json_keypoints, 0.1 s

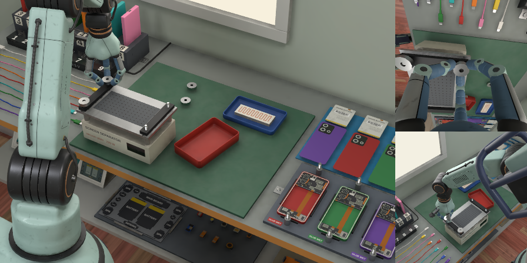R 414 191 143, 1 1 -100, 92 -39 0, 23, tips 0 -20 146, 16 10 146, -18 9 146. Base. Camera -679 -787 1222, 63 40 -66, 52 -85 -2
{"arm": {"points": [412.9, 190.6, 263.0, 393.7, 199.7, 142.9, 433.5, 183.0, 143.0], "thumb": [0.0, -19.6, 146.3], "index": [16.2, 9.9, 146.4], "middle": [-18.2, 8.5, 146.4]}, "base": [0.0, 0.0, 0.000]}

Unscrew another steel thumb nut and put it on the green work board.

{"arm": {"points": [414.0, 191.4, 264.0, 400.6, 190.3, 143.9, 428.5, 192.3, 144.0], "thumb": [0.0, -7.6, 140.2], "index": [0.4, 0.0, 137.5], "middle": [-0.2, 2.5, 137.4]}}
